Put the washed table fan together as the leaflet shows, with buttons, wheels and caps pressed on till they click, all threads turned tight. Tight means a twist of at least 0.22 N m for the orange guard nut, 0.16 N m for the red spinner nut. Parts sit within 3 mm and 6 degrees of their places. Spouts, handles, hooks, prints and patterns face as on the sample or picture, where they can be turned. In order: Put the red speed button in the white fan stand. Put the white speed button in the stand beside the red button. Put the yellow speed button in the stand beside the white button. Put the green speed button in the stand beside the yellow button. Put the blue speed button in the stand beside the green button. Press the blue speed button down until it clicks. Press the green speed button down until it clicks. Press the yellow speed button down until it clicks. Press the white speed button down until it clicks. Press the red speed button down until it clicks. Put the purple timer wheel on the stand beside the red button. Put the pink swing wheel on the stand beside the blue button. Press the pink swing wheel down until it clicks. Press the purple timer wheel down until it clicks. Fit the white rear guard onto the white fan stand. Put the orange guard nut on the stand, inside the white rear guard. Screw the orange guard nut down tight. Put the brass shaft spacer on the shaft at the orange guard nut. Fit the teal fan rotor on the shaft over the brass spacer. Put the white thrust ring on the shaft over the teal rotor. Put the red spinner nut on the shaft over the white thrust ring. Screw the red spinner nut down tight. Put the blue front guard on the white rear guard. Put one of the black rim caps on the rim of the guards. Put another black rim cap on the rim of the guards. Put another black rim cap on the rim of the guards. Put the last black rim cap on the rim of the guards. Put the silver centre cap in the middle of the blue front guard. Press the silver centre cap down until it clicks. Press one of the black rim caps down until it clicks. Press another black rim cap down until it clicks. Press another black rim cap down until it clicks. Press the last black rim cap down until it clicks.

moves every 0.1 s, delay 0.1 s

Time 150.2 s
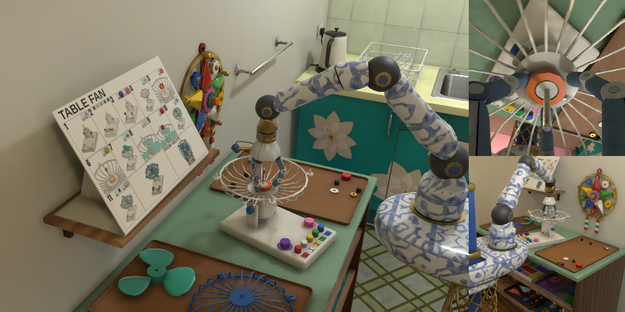C528 R533703593499600501542500591057t500463646i532519646m469518646e607610582

R500500500500446500500t500499501i501500500
R501500500500446500500
R500500500500446499500t500499500
R500500500500446499500
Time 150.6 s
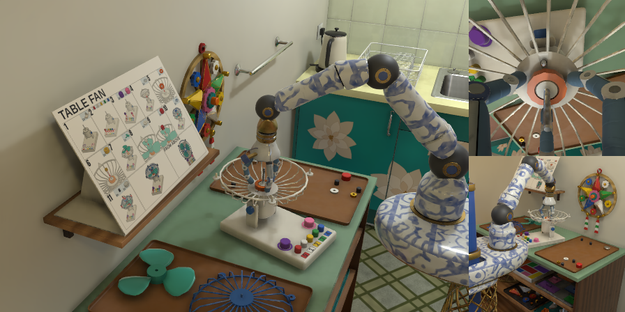C528 R533703593499600501463499593060t500462647i533519646m467519646e608610587

R500500500500446500500
R500499500500446500500
R500499500500447499500
R500500500500446499500
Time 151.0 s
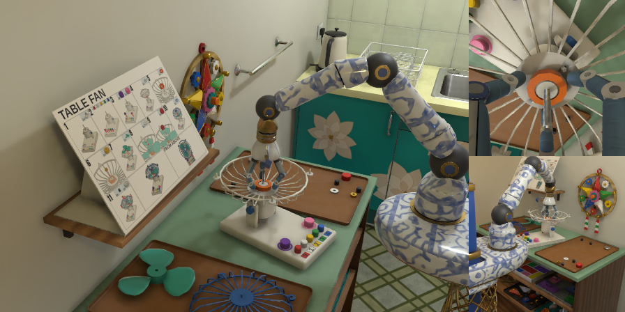C528 R533703593499600501407499537061t500461647i533519646m467519646e609611592

R500500500500446500500e502504516
R500500500500446500500
R500500500500446500500
R500500500500445499500
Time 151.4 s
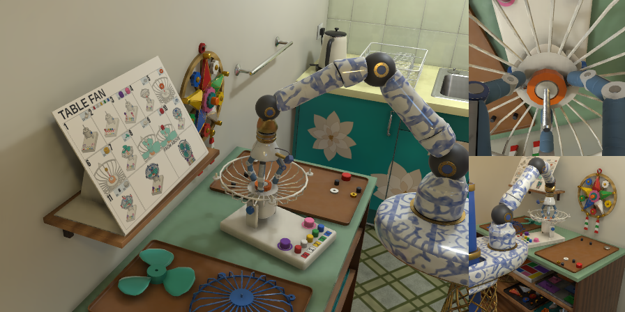C528 R533703593499600500409500459061t500461647i533519646m467519646e609612598

R501500500500446499500
R500500500500447500500
R500499500500446500500
R500500500500445500500
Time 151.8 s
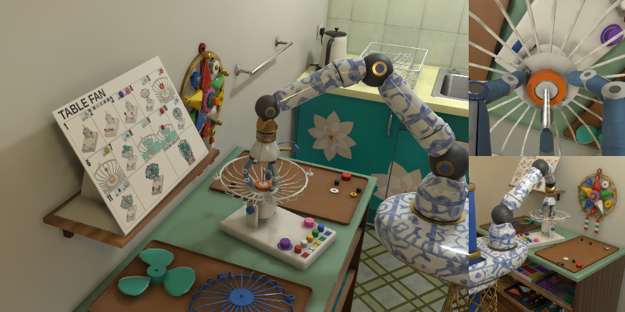C528 R533703593500600500466500406061t500461647i533519646m467519646e609614603

R500500500500446500500
R500500500501445500500e501509515
R500500500501445500500
R500500500500446500500
